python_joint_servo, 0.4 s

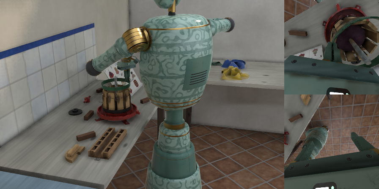R joints 72 85 -70 121 -127 111 1, 344 -403 328, 0 1 -100, -2 -100 -1, 110. L joints 56 24 -69 112 109 -133 127, 362 70 227, -1 -1 -100, 1 100 -1, 3. Torso joints 451. Base. Camera -1166 1125 821, 74 -57 -35, -61 -79 -2
right.servo_j([1.264, 1.480, -1.215, 2.115, -2.218, 1.931, 0.022])
right.gripper.move(0.110)
left.servo_j([0.976, 0.412, -1.203, 1.963, 1.909, -2.323, 2.213])
left.gripper.move(0.003)
torso.move(0.451)
base.move(0.000, 0.000, 0.000)

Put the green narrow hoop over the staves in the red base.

right.servo_j([1.263, 1.480, -1.216, 2.116, -2.218, 1.929, 0.023])
left.servo_j([0.960, 0.407, -1.209, 1.950, 1.879, -2.316, 2.201])
left.gripper.move(0.000)
